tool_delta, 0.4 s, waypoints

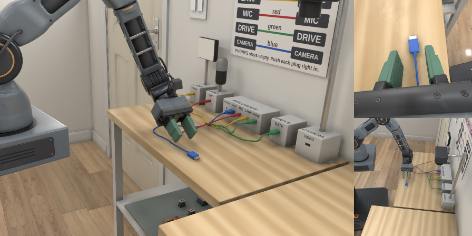R 31 354 890, 46 60 -66, -82 0 -57, 38. Base. Camera 1207, 1 33 94, 100 -3 0

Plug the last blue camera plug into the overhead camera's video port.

R496499543499500501497 B500500500
